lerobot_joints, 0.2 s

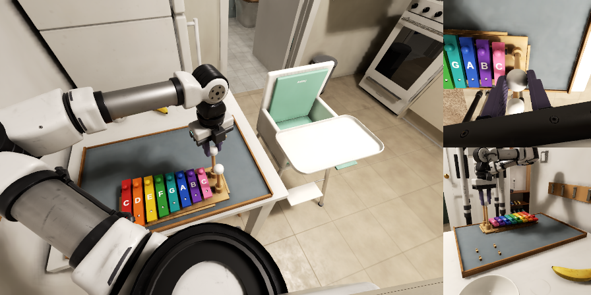R joints -61 105 85 130 75 84 -94, 598 -35 186, 0 1 -100, 42 -91 -1, 29. Torso joints 611. Base. Camera 245 -11 645, 61 -9 -79, -14 -99 0
{"j1.pos": -61.1, "j2.pos": 105.1, "j3.pos": 85.0, "j4.pos": 130.2, "j5.pos": 75.2, "j6.pos": 84.4, "j7.pos": -93.7, "grip.pos": 26, "t1.pos": 610.7, "forward.pos": 0.0, "left.pos": 0.0, "turn_left.pos": 0.0}

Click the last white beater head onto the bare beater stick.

{"j1.pos": -61.0, "j2.pos": 104.9, "j3.pos": 85.6, "j4.pos": 130.3, "j5.pos": 75.7, "j6.pos": 84.0, "j7.pos": -93.8, "grip.pos": 0, "t1.pos": 610.7, "forward.pos": -0.1, "left.pos": 0.0, "turn_left.pos": 0.0}
